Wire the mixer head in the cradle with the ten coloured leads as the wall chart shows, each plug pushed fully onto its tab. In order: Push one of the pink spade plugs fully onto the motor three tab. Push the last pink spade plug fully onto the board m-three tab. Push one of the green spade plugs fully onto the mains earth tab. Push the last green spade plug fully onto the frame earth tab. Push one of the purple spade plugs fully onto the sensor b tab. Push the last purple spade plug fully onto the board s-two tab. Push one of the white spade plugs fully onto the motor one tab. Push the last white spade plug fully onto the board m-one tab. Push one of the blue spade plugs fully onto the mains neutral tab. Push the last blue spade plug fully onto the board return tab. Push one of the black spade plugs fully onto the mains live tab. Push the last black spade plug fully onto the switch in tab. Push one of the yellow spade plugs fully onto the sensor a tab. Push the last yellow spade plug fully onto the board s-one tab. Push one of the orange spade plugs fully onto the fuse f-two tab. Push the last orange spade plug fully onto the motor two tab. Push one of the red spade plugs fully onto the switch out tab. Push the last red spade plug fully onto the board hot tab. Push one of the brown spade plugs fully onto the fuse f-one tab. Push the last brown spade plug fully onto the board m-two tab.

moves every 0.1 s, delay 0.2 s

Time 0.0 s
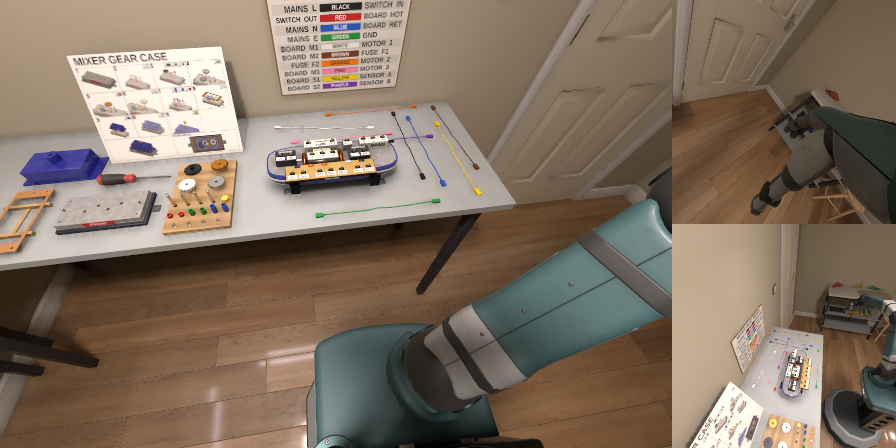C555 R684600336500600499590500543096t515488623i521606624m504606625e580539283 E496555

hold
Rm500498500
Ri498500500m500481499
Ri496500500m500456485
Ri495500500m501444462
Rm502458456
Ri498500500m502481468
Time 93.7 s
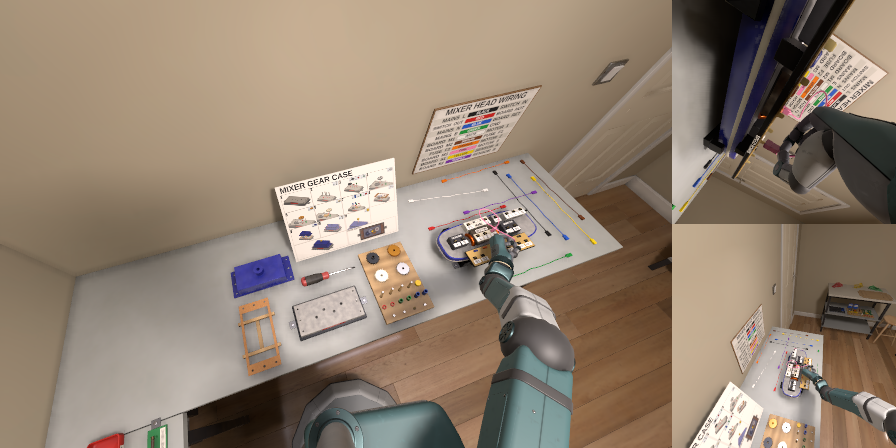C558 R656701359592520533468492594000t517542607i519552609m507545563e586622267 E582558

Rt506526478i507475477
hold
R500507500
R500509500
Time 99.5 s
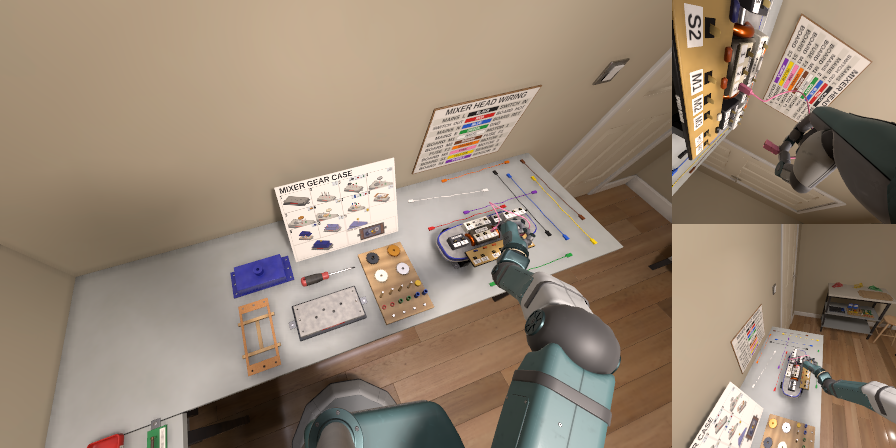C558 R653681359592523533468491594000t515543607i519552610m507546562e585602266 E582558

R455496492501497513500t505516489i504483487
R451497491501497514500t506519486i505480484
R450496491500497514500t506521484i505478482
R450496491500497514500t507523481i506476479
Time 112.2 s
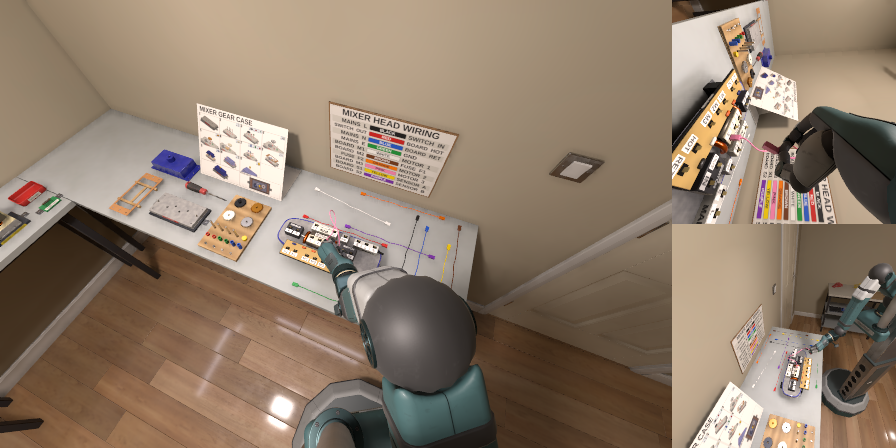C558 R505679343529567569423473558000t515543608i519552610m507546562e523565264 E582558

B529502526
R499500500 B521501518
R501500500 B513501509
hold
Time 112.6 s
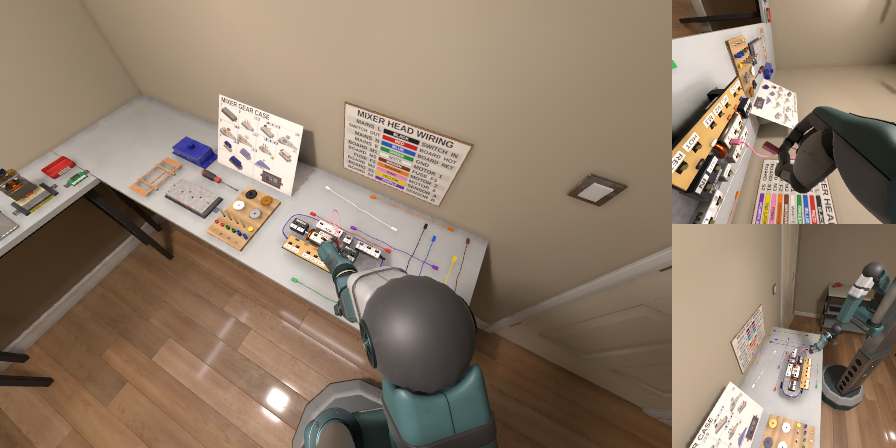C558 R505679343529567569423473558000t515543608i519552610m507546562e521565263 E582558

hold
hold
hold
hold
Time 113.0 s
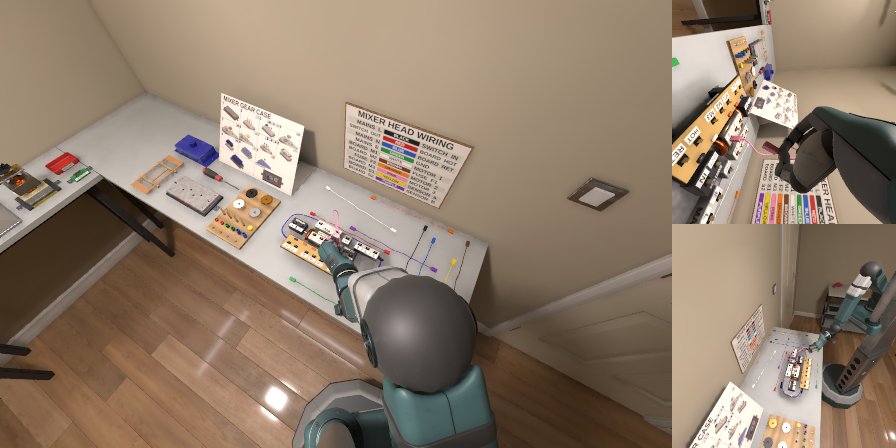C558 R505679343529567568424473559000t515543608i519552610m507546562e522565264 E582558

hold
hold
hold
hold
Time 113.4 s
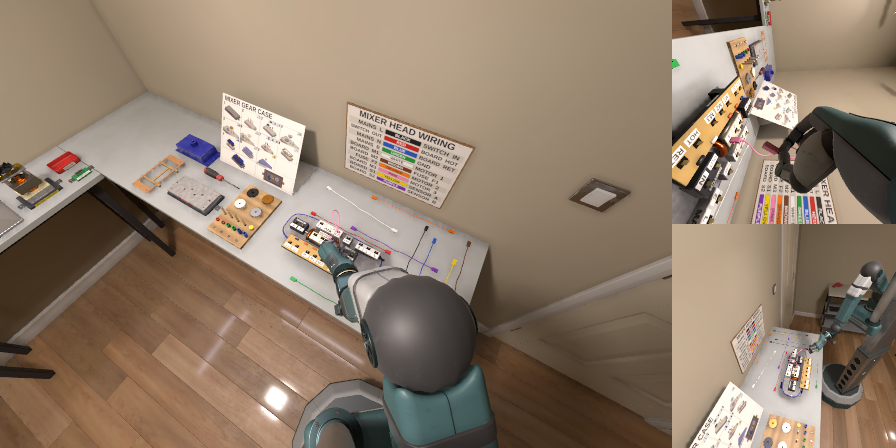C558 R505679343529567568424473559000t515543608i519552610m507546562e522565264 E582558

hold
R497499500503498497500
R493498501506496494500
R489498503510493490500
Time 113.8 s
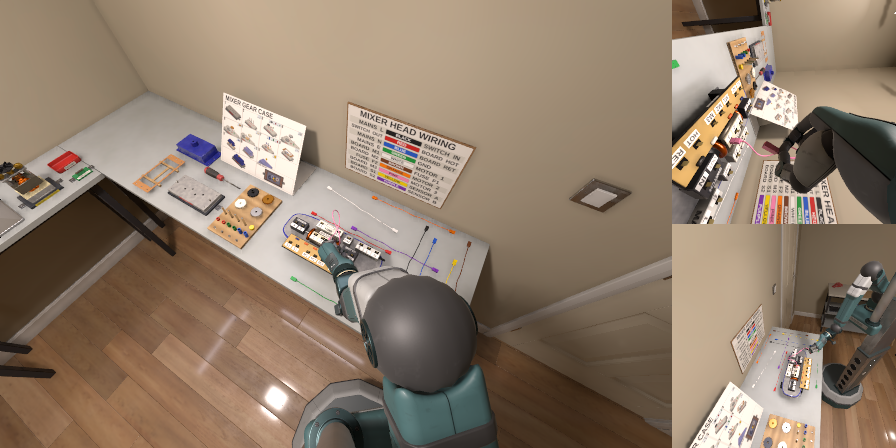C558 R505678343529566569423473558000t515543608i519552610m507546562e522565264 E582558

R486497504514492487500
R484497504516491485500
R483498504517492484500
R484500504517493485500
